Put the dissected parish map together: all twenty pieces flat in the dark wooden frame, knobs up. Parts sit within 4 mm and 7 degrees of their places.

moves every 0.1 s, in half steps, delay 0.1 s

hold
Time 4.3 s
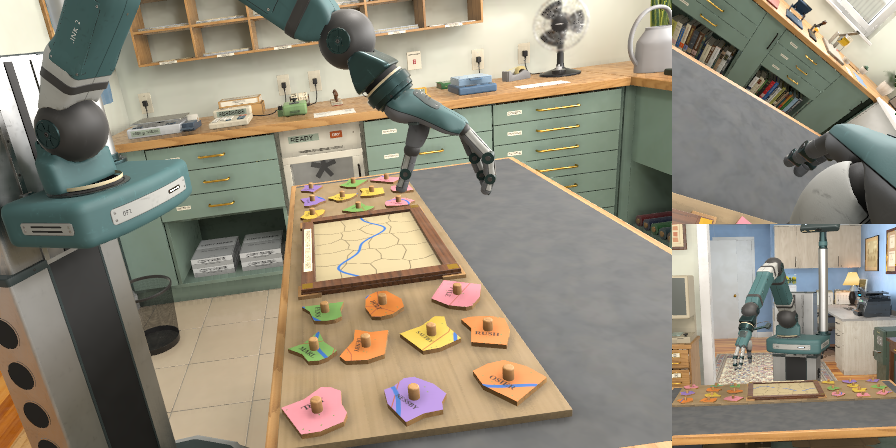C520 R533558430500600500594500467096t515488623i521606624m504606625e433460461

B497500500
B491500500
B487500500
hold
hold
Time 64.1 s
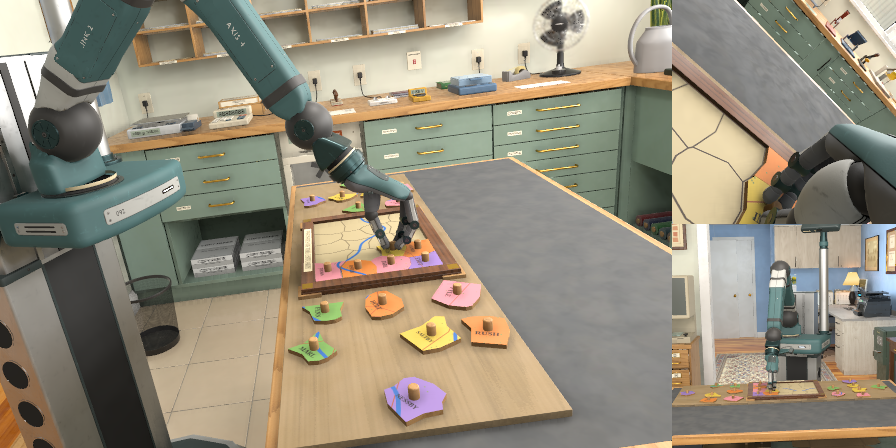C520 R515588458499600493600500492006t515535625i524555626m507558626e436463469

R499462516500498500500m500502500
R494464548502492500500t500499500i500503500
R490478585504488500500i500502500
R489492607506486500500
R490496613508486500500
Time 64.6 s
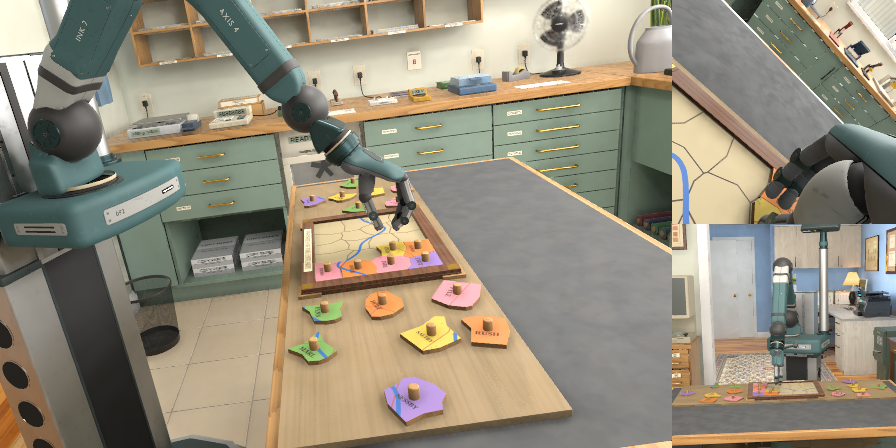C520 R514582467500600495600500496014t515532625i524561625m507562625e431459473

R488500617510488501500
R488500619510488501500
R490500619510488501500
R490500617510488500500
R488500619512490499500
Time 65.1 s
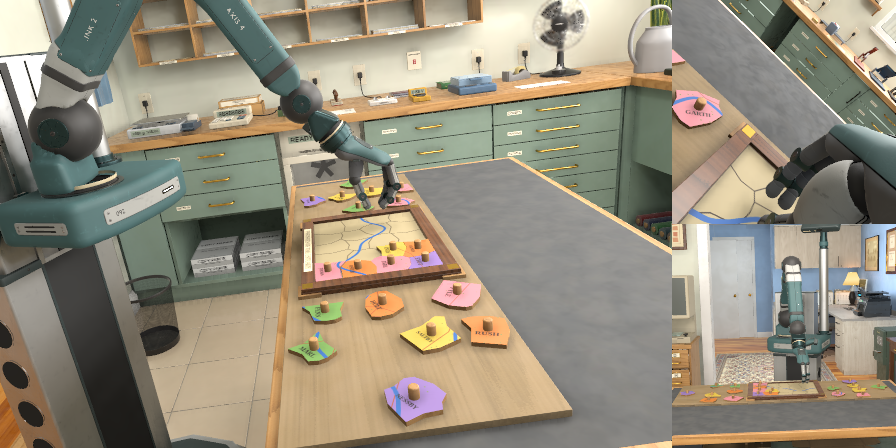C520 R510582496499600502600500508014t515532625i524561625m507561625e430458484

R488500619512490501500
R488500619512490501500
R488502619512490501500
R486502619512492501500
R488500619512492501500
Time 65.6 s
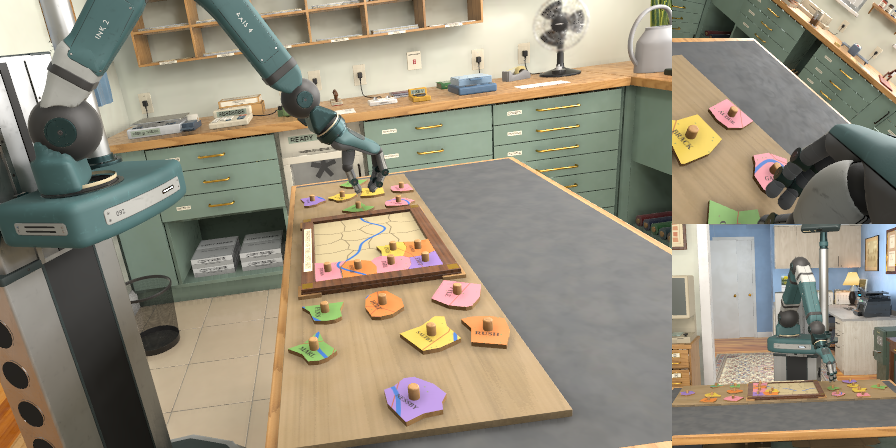C520 R507582526498599511599500517014t515532625i524561625m507561625e430460495

R488500617510490501500
R488500617510490501500
R486500617510490501500
R486500617508490502500
R487504609506490502500
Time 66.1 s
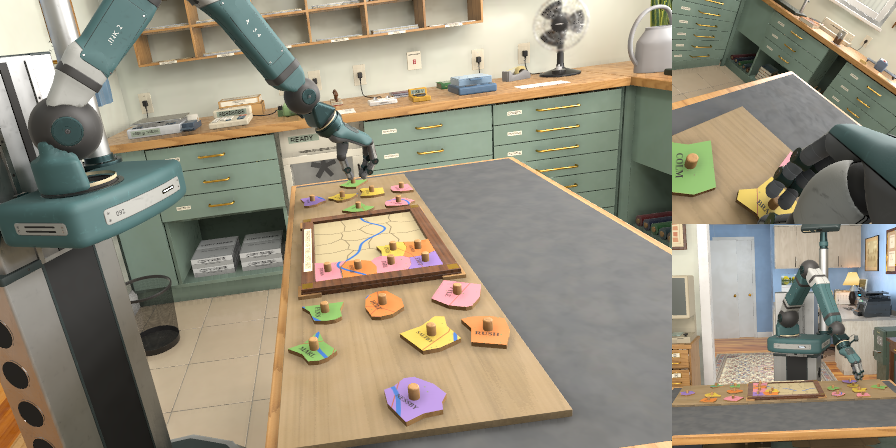C520 R504582555495598520597500525014t515532625i524561625m507561625e430464506

R489510595506490502500
R493518564504494500500
R496524536502496500500
R497516514
hold
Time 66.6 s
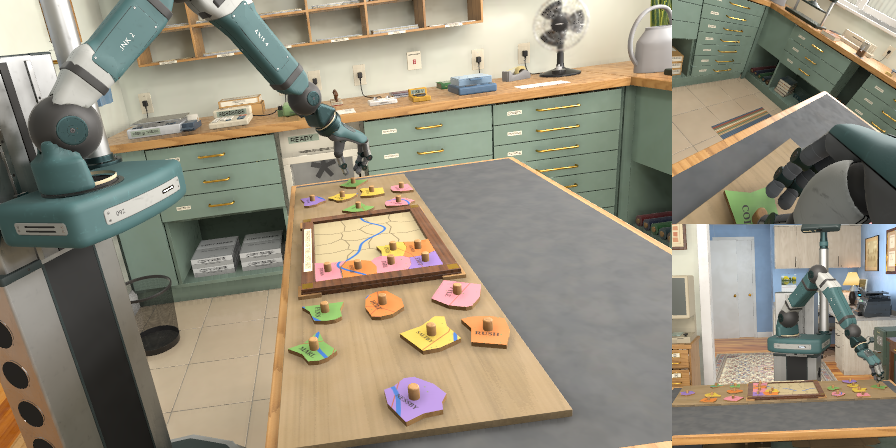C520 R501585575492597522595500532014t515532625i524561625m507561625e431470516

hold
R500500500
R500502500
R500510500
R500518500t500506500i500495500m500495500
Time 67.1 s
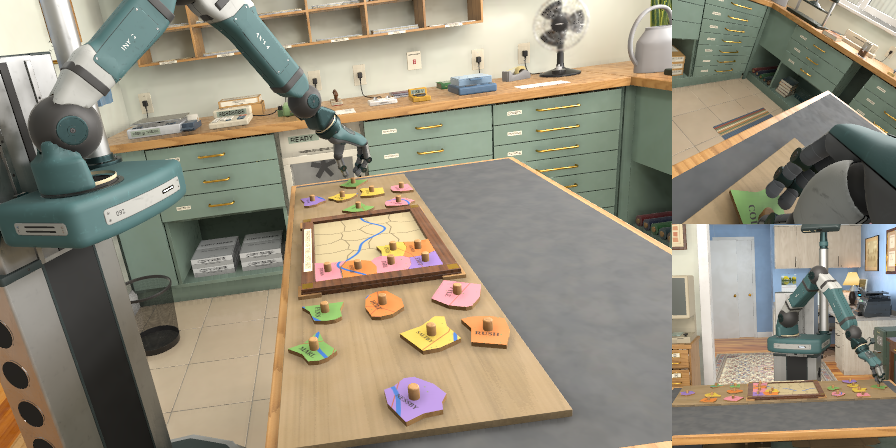C520 R501586576492597523595500532014t515532625i524561625m507561625e432470516

R502522500
R500518500t500506500i500495500m500494500
R500510500t500504500i500494500m500494500
Rt500504498i500498499m500499499
Rt500506498m499499499
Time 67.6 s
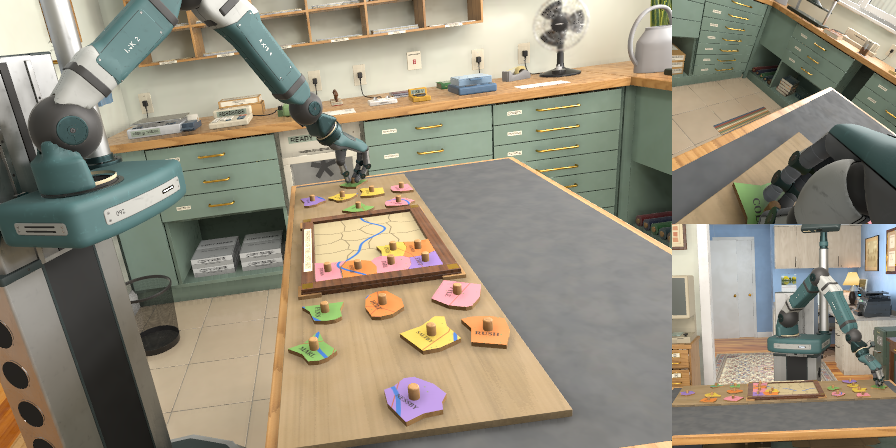C520 R501590576492597523595500532005t515536625i524556626m507556626e433473517

hold
hold
R500500500
R500482500
R500460496
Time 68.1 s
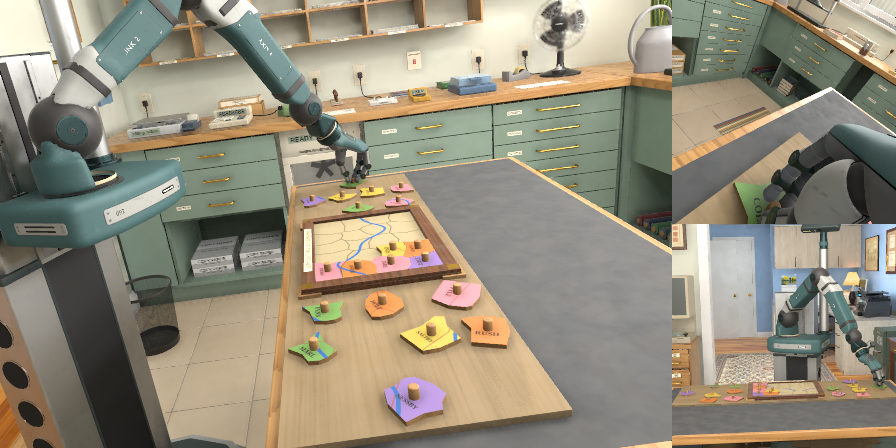C520 R501590576492597523595500532004t515537625i524556625m506557625e433473517

R503438478498500498500
R506432456494500498500
R510450429490498497500
R513474409484494495500
R515492399480490493500
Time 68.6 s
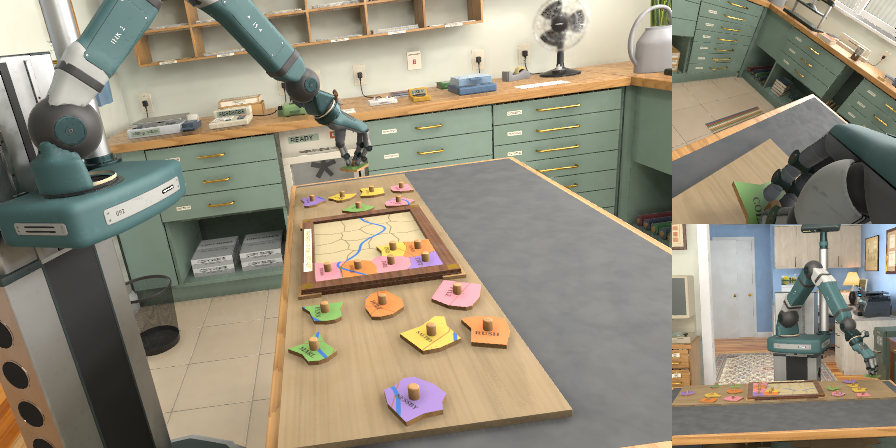C520 R503577565494598518594499533004t515538625i524557625m506557626e428464510

R515498397476486493500
R515500395476484491500
R515498395473482489500
R515500393473480487500
R515500393473482487500
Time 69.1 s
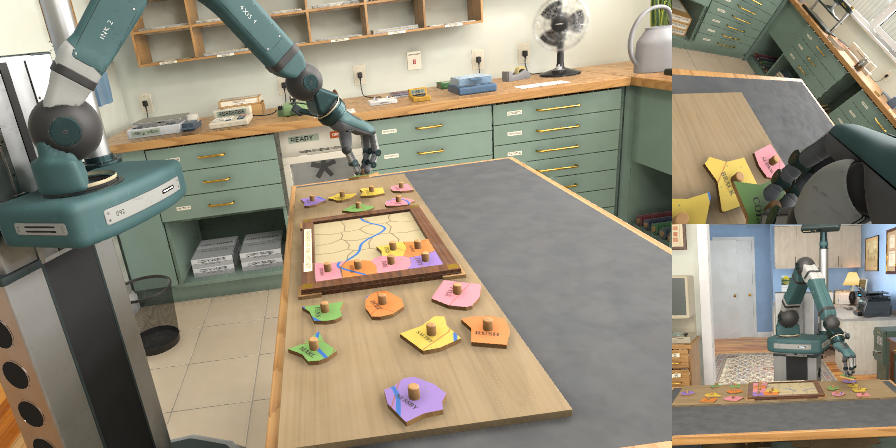C520 R507576538502600496589500546004t515538625i524557625m506557626e427459500

R515500393475484487500t501503499i499497499m500498499
R515500393475486487500
R515502393477490487500
R515504393481496489500
R513508401486500491500
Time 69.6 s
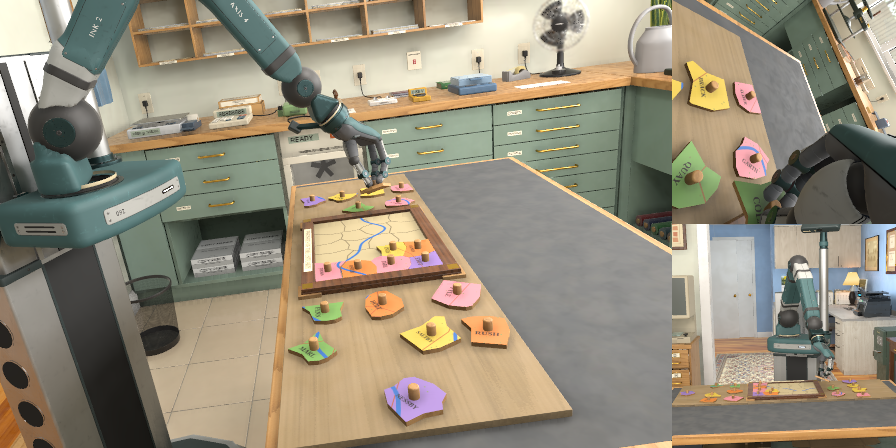C520 R512576511516596477583500556004t515537625i524557625m506557625e427457491

R512516415488502493500
R507526446
R505530474496502498500
R503526490
R502520492
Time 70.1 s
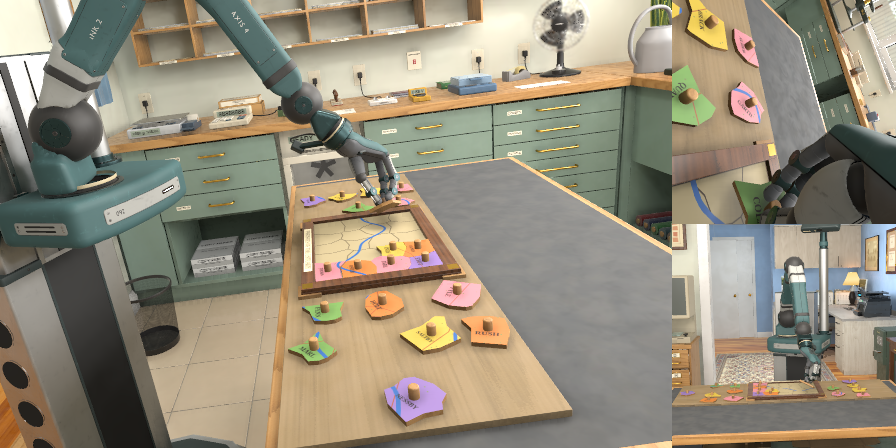C520 R514582497520593470583500556004t515537625i524557625m506556625e431459486

R504514492500502500500
R505514490
R505514490500502500500
R506516492500502500500
R506516492
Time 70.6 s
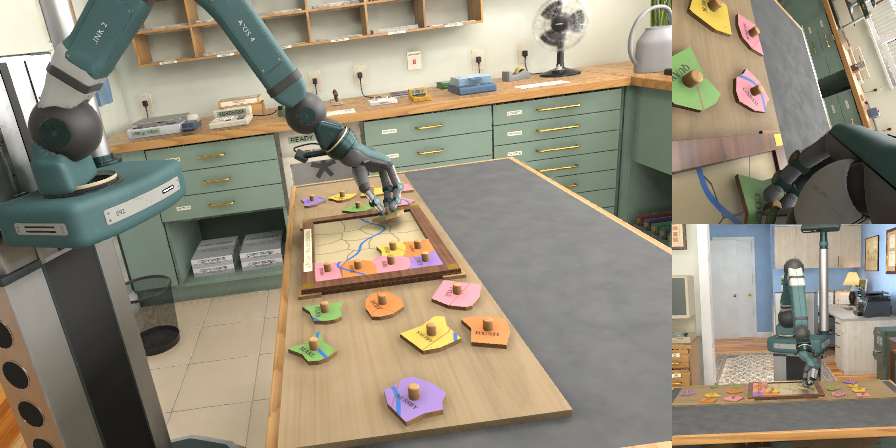C520 R515586494519593470584500554004t515537625i524556625m506557625e434461485

R504516492500502500500
hold
hold
Rt500505498i499500500
hold
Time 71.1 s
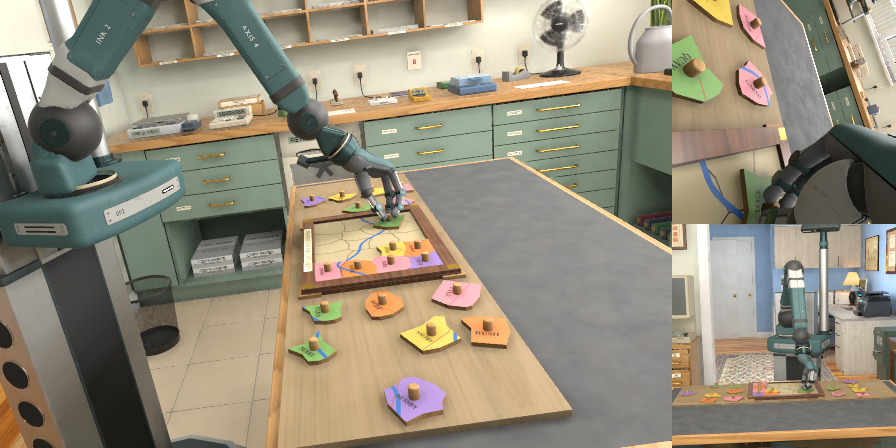C520 R516588493519593470585500553004t515537625i524555625m506557626e436463485

Rt500504499i500500501
Rt500501500i501500500m500499500
R502500500502502500500t500499501i501501500m500501500
R502500498t500497500i500503500m500503500
Rt500496500i500505500m500505500
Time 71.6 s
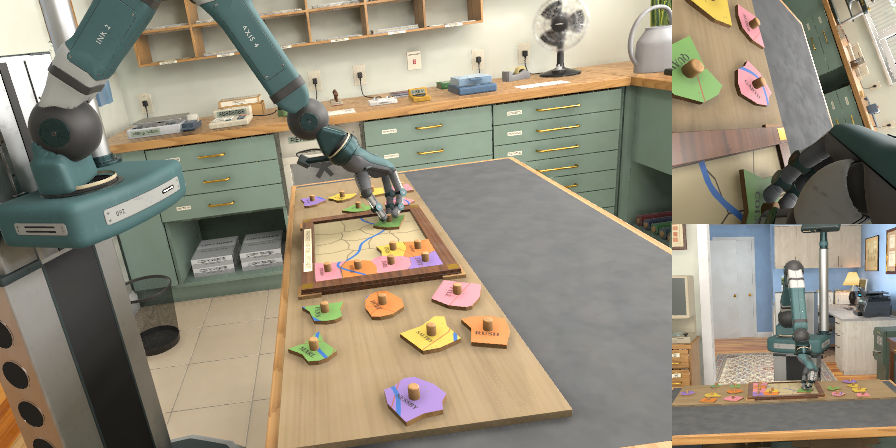C520 R516588493519594470585500553006t515535625i524556625m506557626e436463485

R500500496506508504500i500504500
R502500496512518507500m500502500
R504498496518524509500
R504500498520528509500
R502500498520530507500
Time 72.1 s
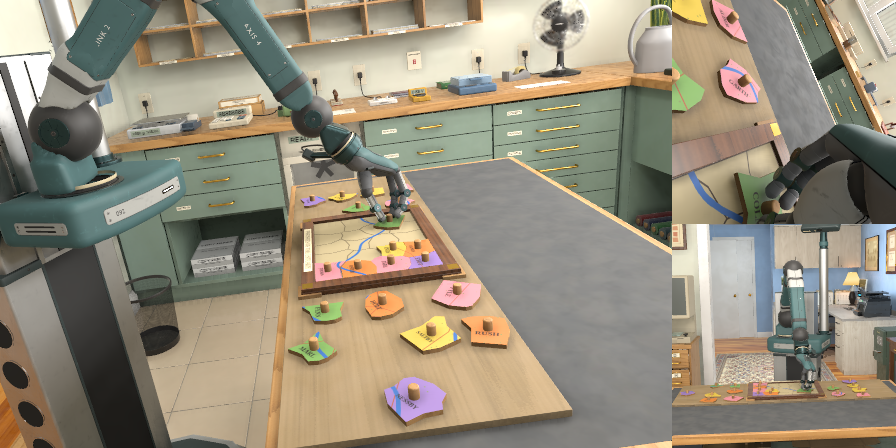C520 R516588493510597477591500541014t515532625i524560625m506562626e437463484

R502500496520530507500
R502500496520530505500
R502502496520530505500i500501501
R500502496520530503500
R500500496522530501500
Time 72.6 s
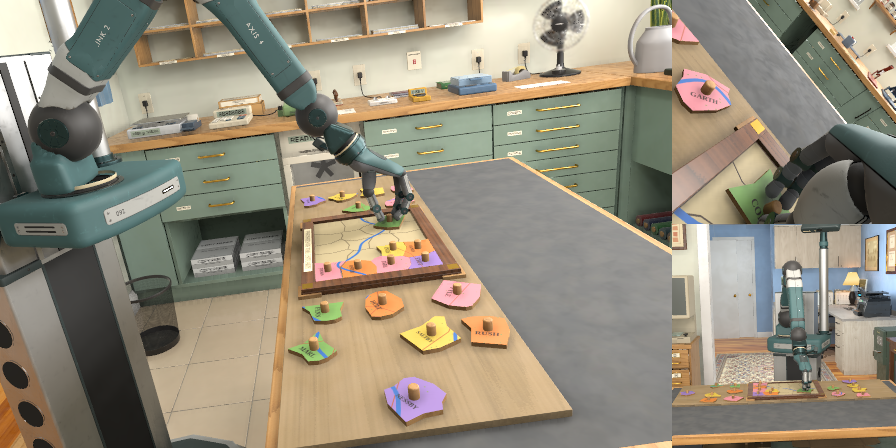C520 R516588493501600495599500515014t515532625i524561626m506562626e437464483

R500500496522530501500
R500500496522530501500
R500500494522530499500
R498500494520530497500t500507500i500493500m500495500
R498502496520526497500
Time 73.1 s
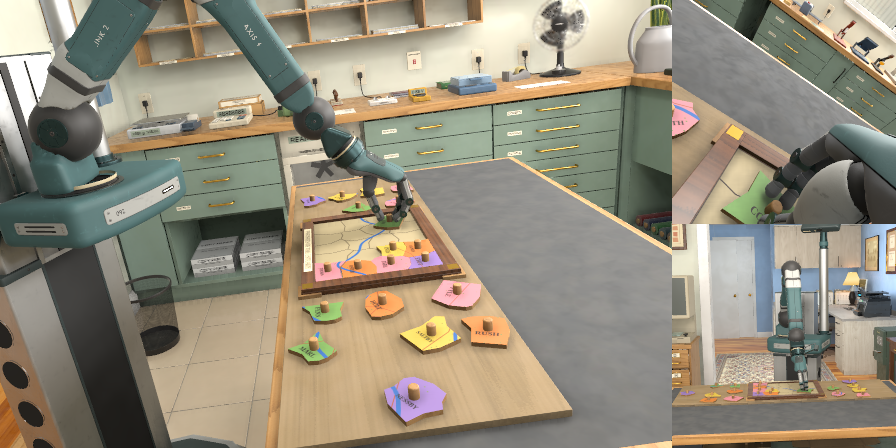C520 R516588493502599514599500488014t515532625i524561626m506562626e437464482

R498502498518522495500t500507499i500492499m500495499
R498502498510514498500t500502499i500493499m501497500
Rt501506498i499497499m500498499
hold
hold
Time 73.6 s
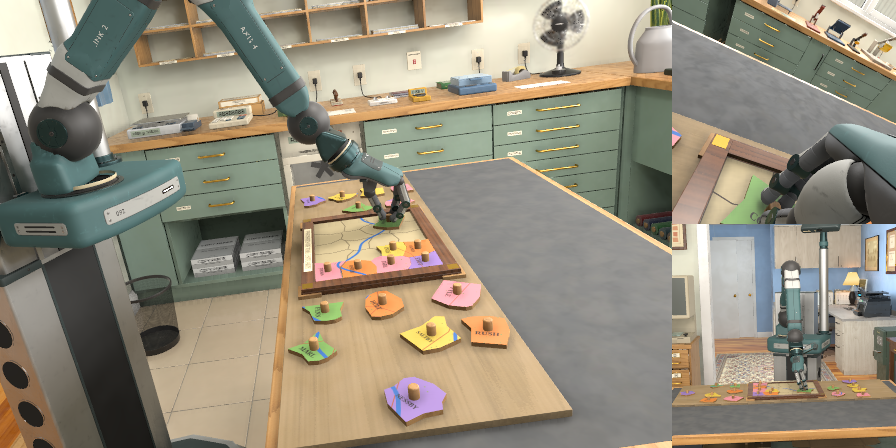C520 R516588492506597523597500475004t515536625i524554626m506558625e437464481

hold
R500500498
R500482496
R504464492496498500500
R509460480488488503500
R514472467480480505500
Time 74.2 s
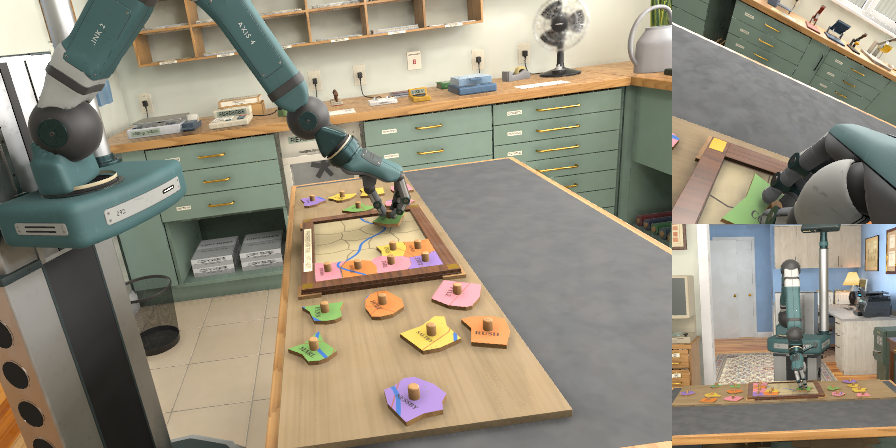C520 R517585492506597523597500475004t515537625i524555626m506558625e435462481

R516484463476476505500
R514492467476474503500
R512496469474472503500
R512500469474472501500
R512502467476474499500
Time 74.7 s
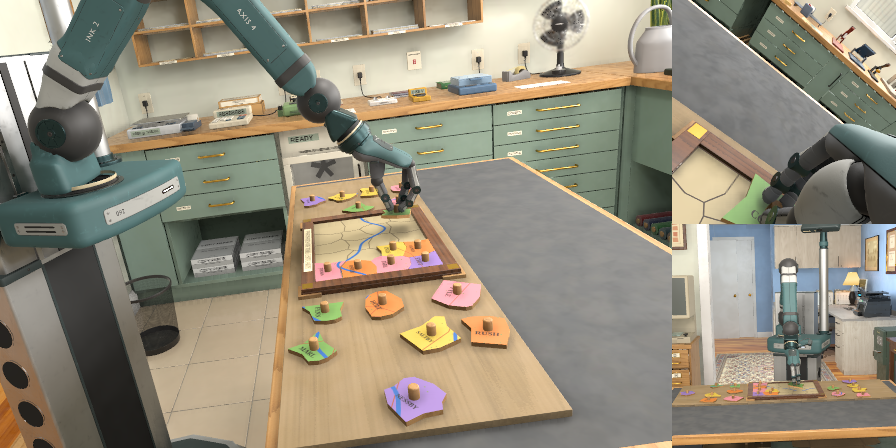C520 R520581483500600503600500496004t515537625i524555626m506558625e434461479

R510504469480478499500
R509510474484484499500
R507514480490490499500
hold
R502502496
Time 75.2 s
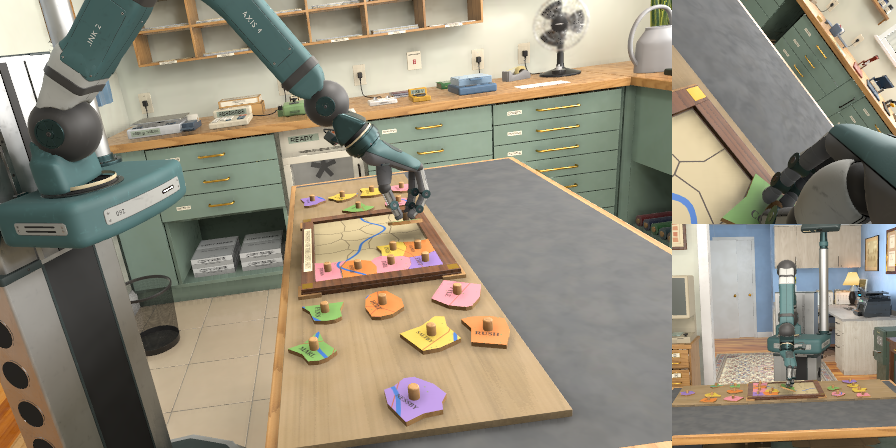C520 R523583475502599487599500514004t515537625i524555626m506558625e436463477

hold
hold
R500502498498498500500
R498504500
R498506500
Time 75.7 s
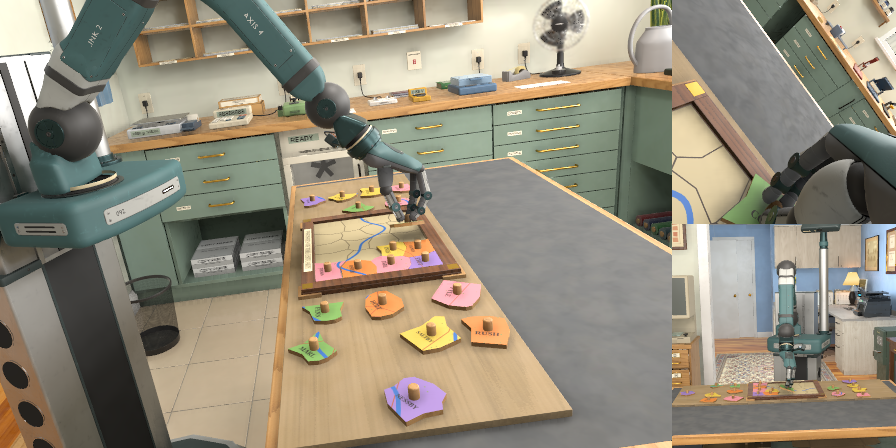C520 R523583475502599486599500515004t515537625i524555626m506558625e437463476

R500510500
R500512498
R500512496
R500510496
R502510494
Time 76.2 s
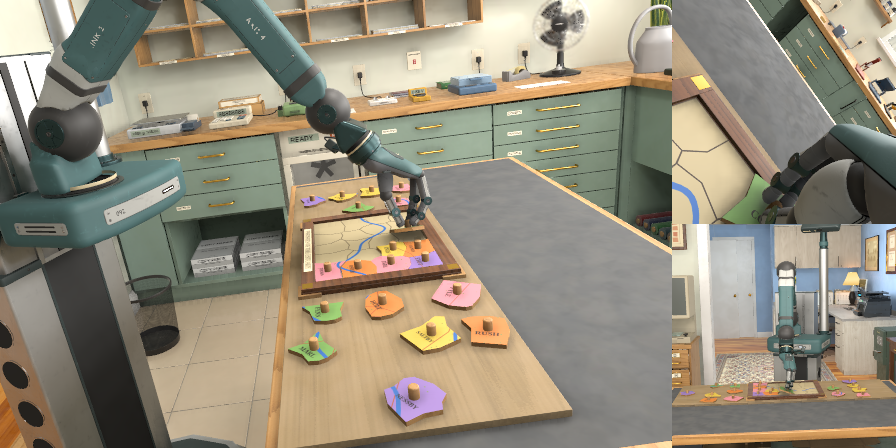C520 R523586475502599486599500515004t515537625i524555626m506558625e438465476

R502512494
R500512494500502500500
R498508496
R500504498
R502502496
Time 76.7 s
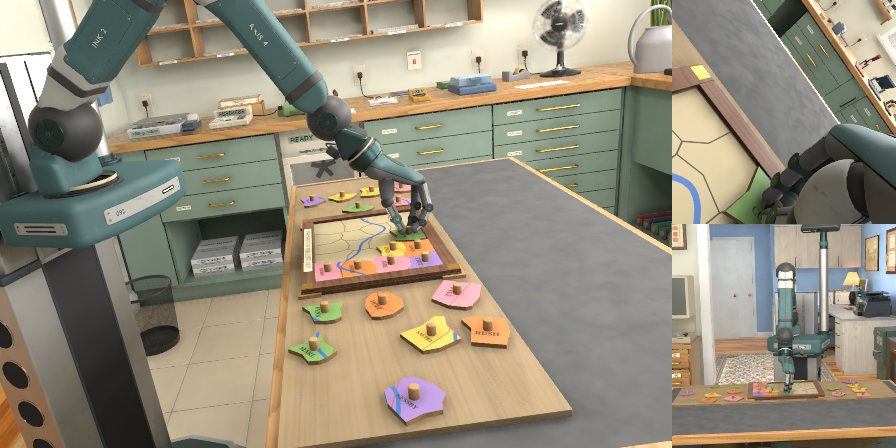C520 R523588473502599486599500514003t515538625i524554626m506558626e440466476

R504500494m500496498
R504500492
R504500492500502500500
hold
hold
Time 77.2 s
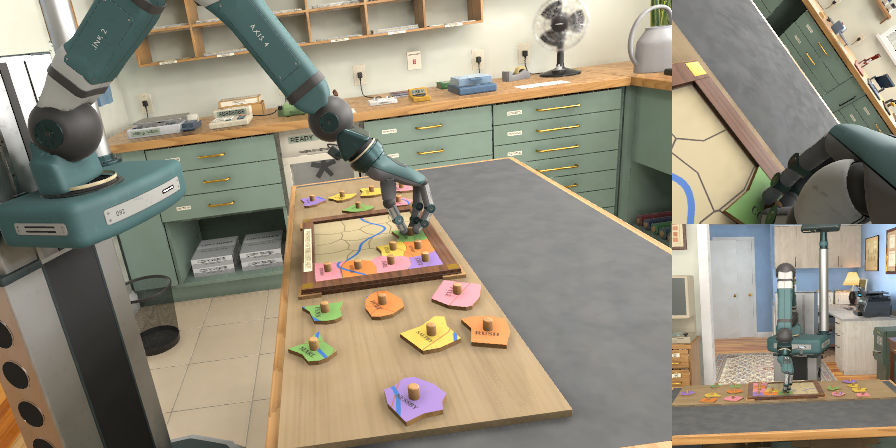C520 R524588472502599485599500514003t516538625i524554626m506558625e440467475

Rt500503499m500498499
R502500498t500501500i500499500m500499500
Rt500499500i500501500m500501500
R500498496500502500500t500497500i500504500m500503500
R500480492t500495500i500506500m500505500
R497462482500504500500t500496500i500504500
R492464450500510500500m500501500
R488480415498516500500i500503500m500499500
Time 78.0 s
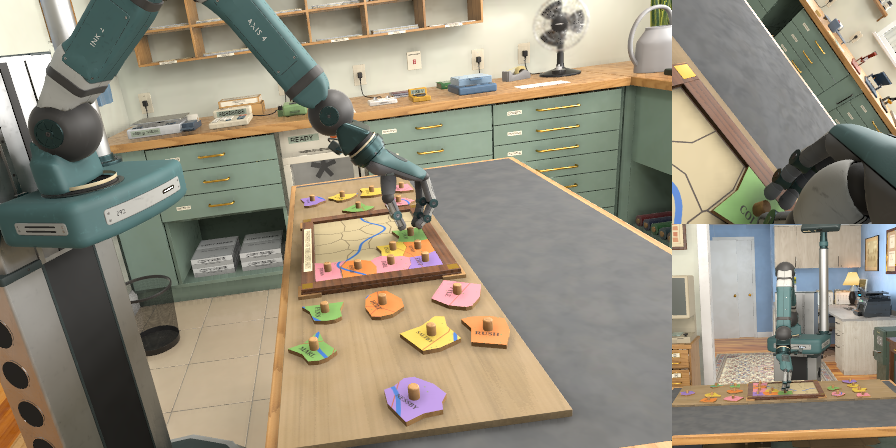C520 R524584470502599486599500512013t516533625i524559626m506562625e438464474

R485494393498518500500t499500500i500502500
R484498387496518500500
R482498385496518500500
R482500381496518500500
R482500379496518500500
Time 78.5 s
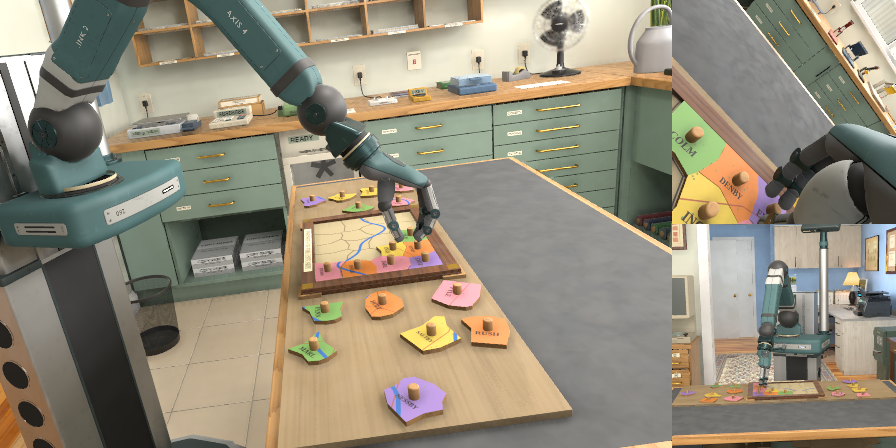C520 R521582445500599484600500497014t515532625i524561626m506561625e435463465

R482500381496518500500
R482500383496516502500
R482500381496516502500
R482500381496516500500
R482500381494516500500
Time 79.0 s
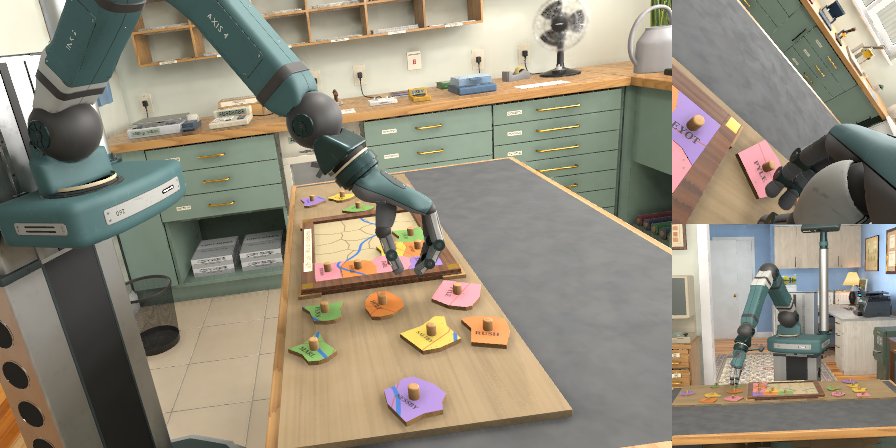C520 R517582415496598481598501481014t515532625i524561626m506561625e434466453

R482500383494514500500
R480500383496514500500
R480500383496514500500
R480500383496514500500
R483504391496512500500
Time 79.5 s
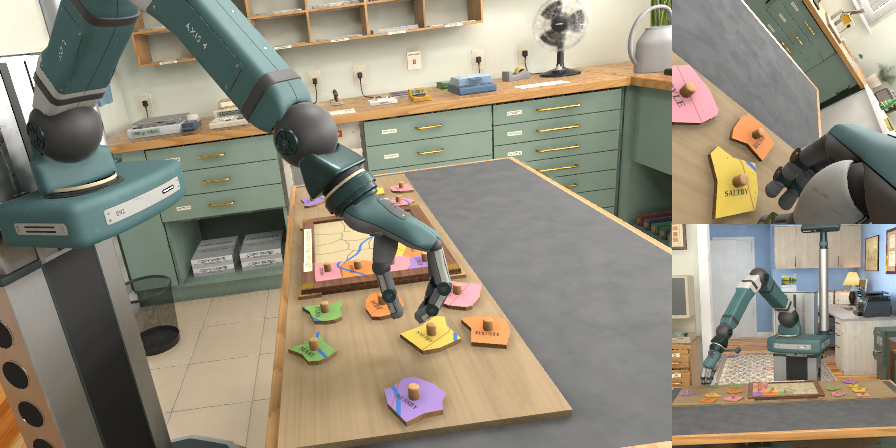C520 R513582385493597479595500468014t515532625i524561626m506561625e434472441

R485510405498512500500
R489518434498508500500
R492524464498504500500
R495518486
hold
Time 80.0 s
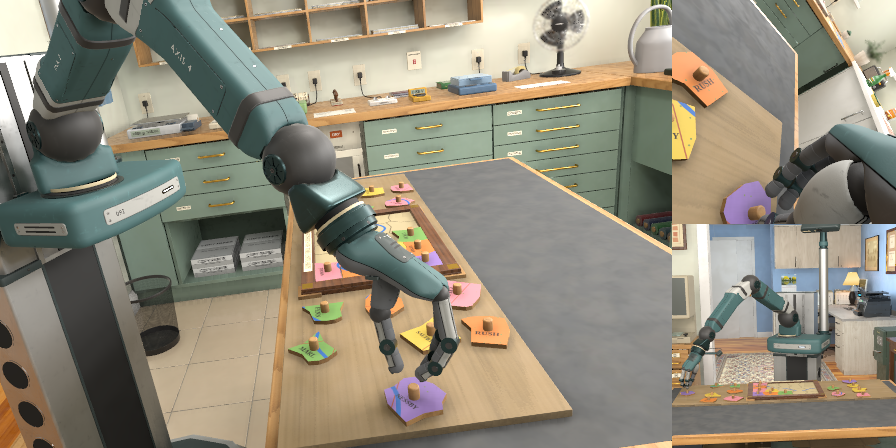C520 R510585365490597478592500460014t515532625i524561626m506561625e434481431

hold
hold
R502508500
R502518500t500507500i500493500m500495500
R502522502
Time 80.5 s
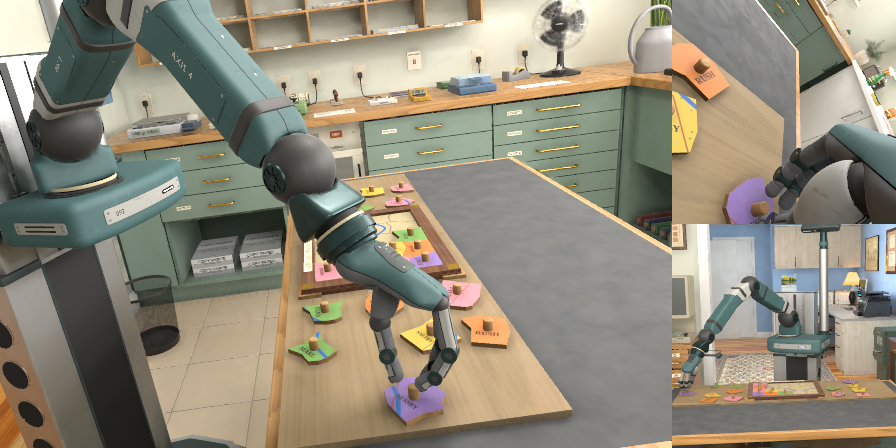C520 R510587365490597478592500460014t515532625i524561626m506561625e435482431

R500518502t500507499i500493499m500495500
R500510500t500502499m500495500
Rt500505498i499497499m500499499
Rt501506498m500498498
hold
hold
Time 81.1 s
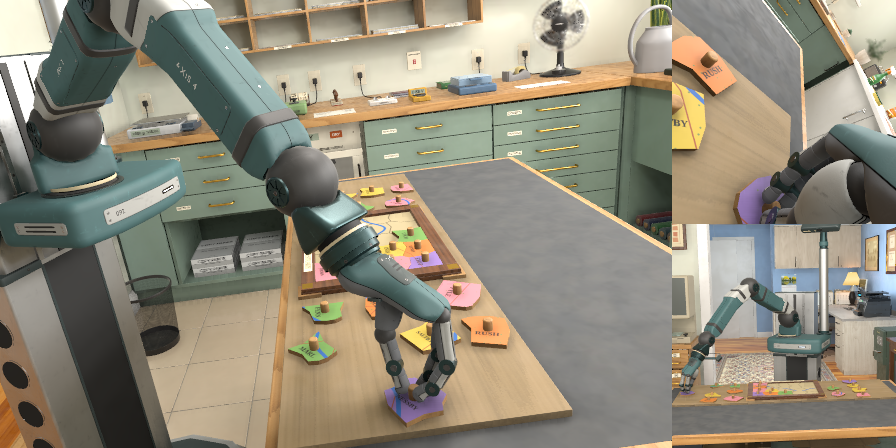C520 R511590365491597478592500460003t515537624i524555626m506557625e436484430

R500500500
R498480500
R498458502502502500500
R491442516506508498500
R486442533512514493500
R482458541518522491500
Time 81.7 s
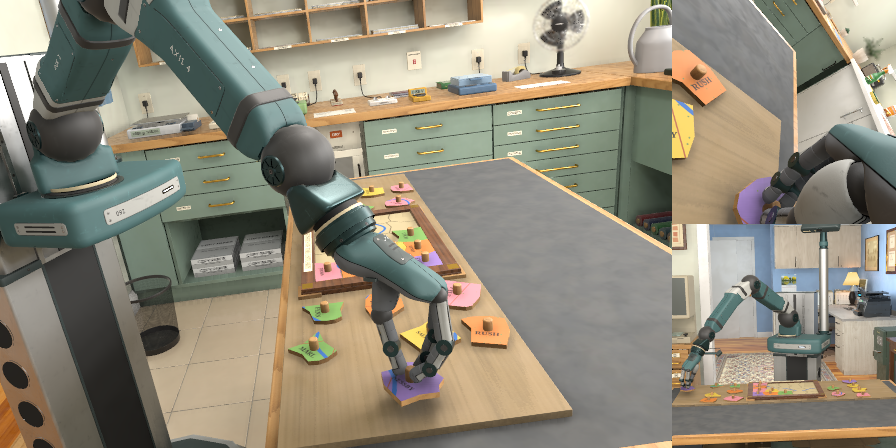C520 R510583366491598480591500458003t515537624i524555626m506557625e433479432

R480478541519528489500
R482492537521530487500
R484496533519530487500
R484500533517530487500
R484500531517530485500
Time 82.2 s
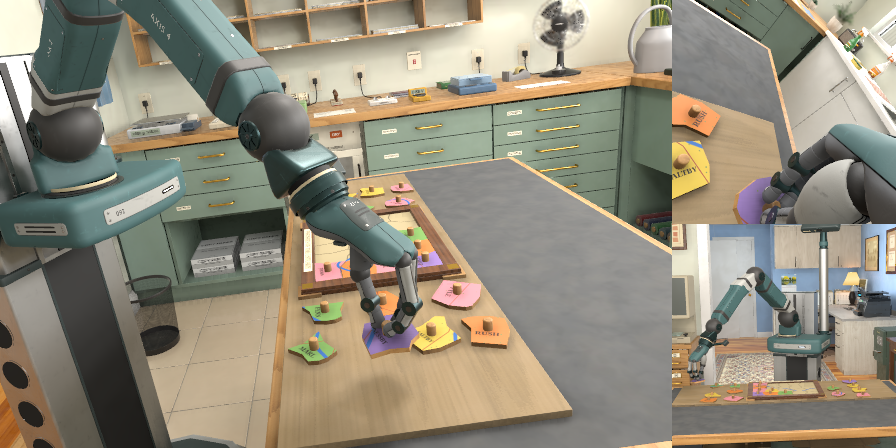C520 R505577377498600498578500438003t515537624i524555626m506557625e428470438

R482500533517530483500
R482500535515528483500
R480502539515528481500
R480506541515528481500
R478516545513524481500
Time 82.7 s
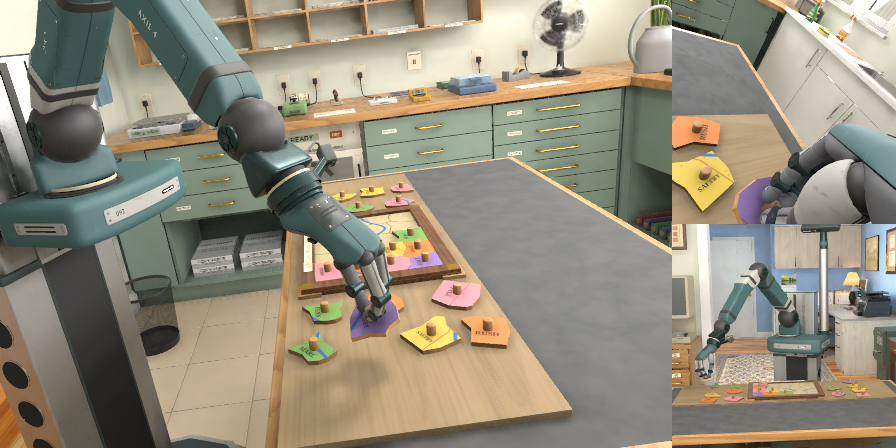C520 R501577386515598511560500420003t515537624i524555626m506557625e425465442

R478526543509518484500
R487534529505510490500
R497536512
R502532504
R506522502
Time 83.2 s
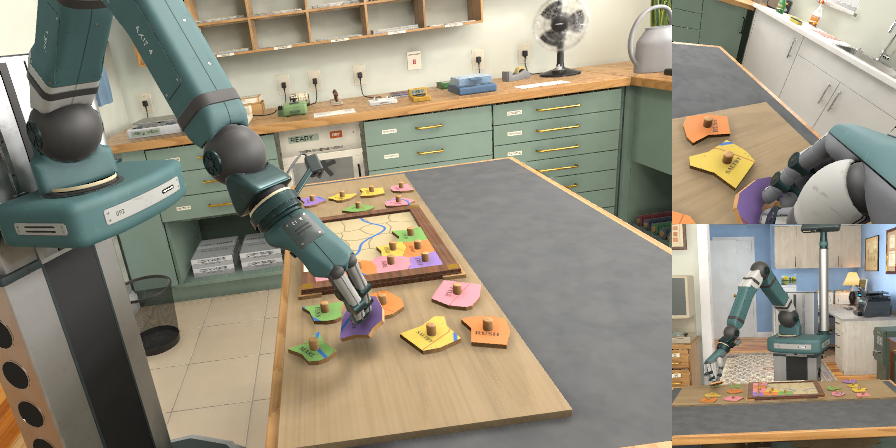C520 R497584394528595515548500412003t515537624i524555626m506557625e425464443

R508516504500498500500
R508516506
R508518506500498500500t500505499m500497499
R508516504500498500500
R506510504
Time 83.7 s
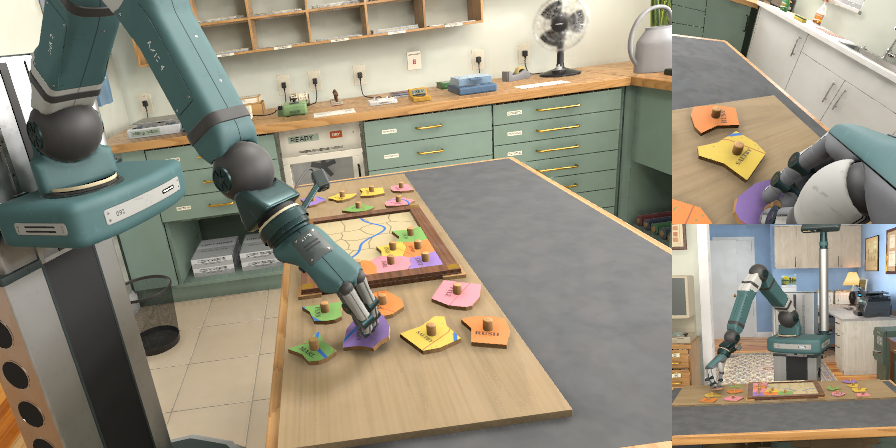C520 R499589395528595516549500413003t515538624i524555626m506557625e428467441

hold
hold
Rt499504499i500498499m500498499
R502500500500498500500t500501500i500499500m500499500
Rt500499500i500501500m500501500
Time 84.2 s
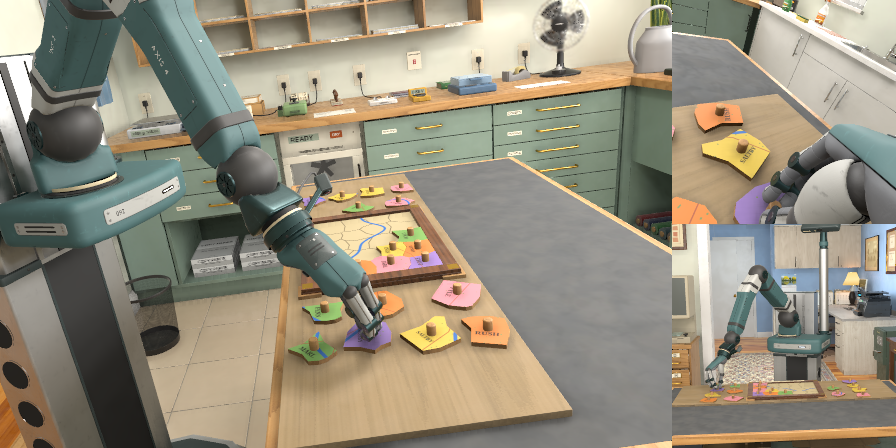C520 R500590396527595516550500413004t515537625i524555626m506557625e429468441

R500500502500498502500t500497500i500503500m500504500
R500500502496492506500t500495500i500506500m500506500
R502498500493484510500
R504498500489478515500i500504500m500501500
R504500502489474517500t500500499
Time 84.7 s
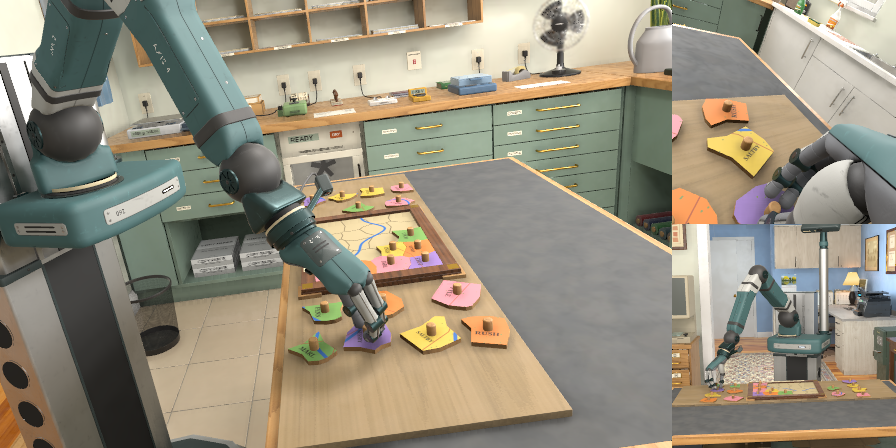C520 R500590396521597514556500417015t515532625i524561626m506562625e429468441

R504500502487472517500
R504502502487472517500i499500499
R502500502487472515500
R502500502485472515500
R502500504485472513500
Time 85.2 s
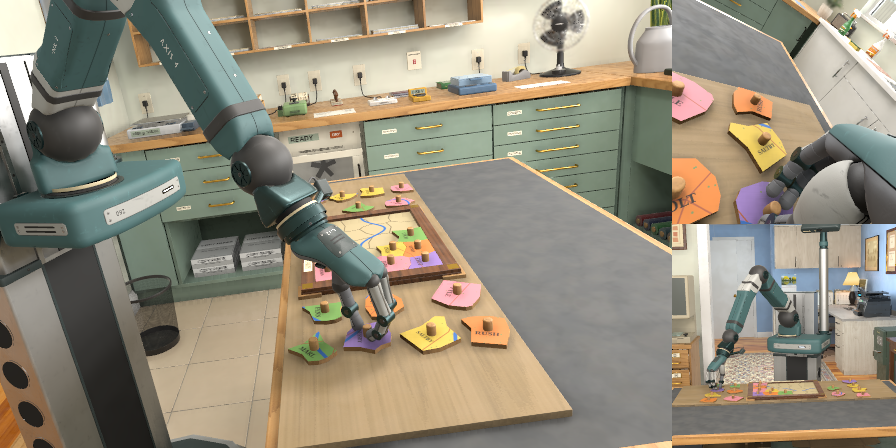C520 R500590396504600505575500434014t515532624i523562625m506561625e430469442

R502500504485472513500
R502500504483472511500
R502500504483472511500t500504500i500497500m500496500
R502502504484474509500
R502502504486478507500t500504500i500497500m500496500
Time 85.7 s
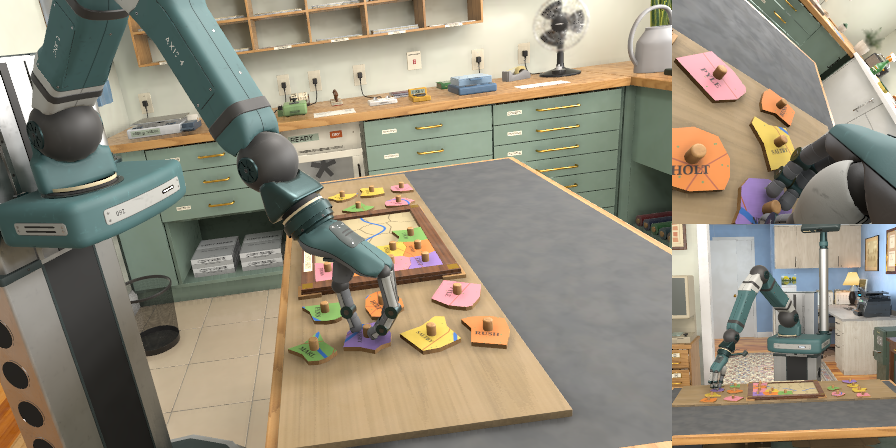C520 R500590396495599490589500455011t515534624i523560625m506559625e431469443

R500500502492486504500t500504500i500497500m500496500
Rt500499500i500497500m500496500
R500500500500500500500i500496500m500501500
Ri500496501
Ri500496500
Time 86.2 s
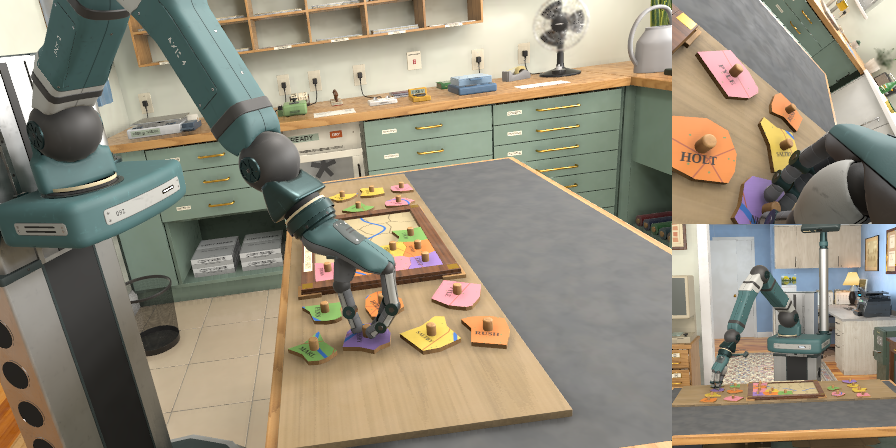C520 R500590396493598484593500463007t515534625i524556625m506557625e431469443

R500498500t500504499i500500499m500497499
R500480500t500505499
R500458504t500505499
R499444526502498498500
R501444552504496498500
